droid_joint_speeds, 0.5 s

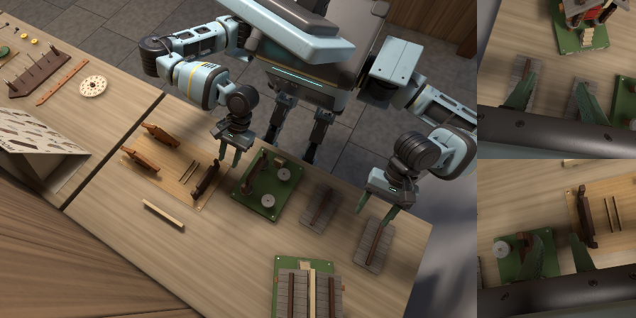R joints 134 26 -91 117 -103 90 93, 492 -69 177, 48 -2 -88, -3 -100 0, 38. L joints 103 79 -51 131 -102 89 50, 461 361 206, 55 0 -84, 0 -100 0, 60. Torso joints 392. Base. Camera 798 188 969, -37 -26 -89, -49 87 -5

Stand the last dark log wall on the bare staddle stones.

[-0.24, 0.37, -0.16, -0.01, -0.32, -0.26, -0.30, 0.66, 0.00, 0.00, 0.00, 0.00, 0.00, 0.00, 0.00, 0.45, 0.000, 0.000, 0.000, 0.000]
